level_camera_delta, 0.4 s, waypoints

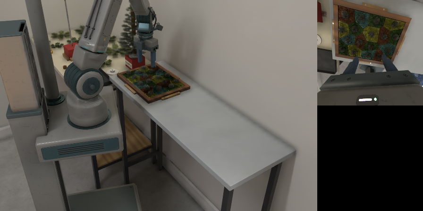R -61 710 1435, 0 100 0, 76 0 -65, 70. Camera 1621, 0 55 83, 100 1 0

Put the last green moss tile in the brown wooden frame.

R491448494500500501500
